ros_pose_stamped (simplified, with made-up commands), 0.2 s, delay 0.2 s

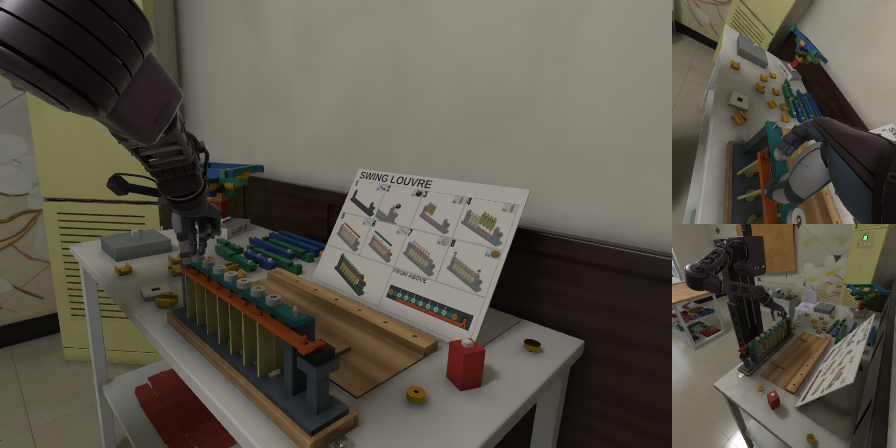R 371 -157 933, 2 2 -100, 64 76 3, 43, tips 12 12 104, 20 67 106, 5 67 105, -9 33 56, -18 33 50. Base. Camera 107 -790 1143, 66 71 -23, 74 -68 2
pose: {position: {x: 0.3712, y: -0.1568, z: 0.9330}, orientation: {x: 0.343, y: 0.939, z: 0.015, w: 0.007}}
gripper: {position: 0.0426}
thumb: {thumb_x: 0.0120, thumb_y: 0.0118, thumb_z: 0.1042}
index: {index_x: 0.0197, index_y: 0.0671, index_z: 0.1057}
middle: {middle_x: 0.0053, middle_y: 0.0668, middle_z: 0.1053}
ring: {ring_x: -0.0085, ring_y: 0.0334, ring_z: 0.0558}
little: {little_x: -0.0176, little_y: 0.0331, little_z: 0.0500}
base: {forward: 0.0000, left: 0.0000, turn_left: 0.000}

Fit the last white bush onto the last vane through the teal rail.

pose: {position: {x: 0.3715, y: -0.1593, z: 0.9514}, orientation: {x: 0.344, y: 0.939, z: -0.002, w: -0.002}}
gripper: {position: 0.0459}
thumb: {thumb_x: 0.0121, thumb_y: 0.0119, thumb_z: 0.1042}
index: {index_x: 0.0198, index_y: 0.0675, index_z: 0.1051}
middle: {middle_x: 0.0053, middle_y: 0.0720, middle_z: 0.1078}
ring: {ring_x: -0.0086, ring_y: 0.0334, ring_z: 0.0556}
little: {little_x: -0.0173, little_y: 0.0331, little_z: 0.0502}
base: {forward: 0.0001, left: 0.0000, turn_left: 0.000}
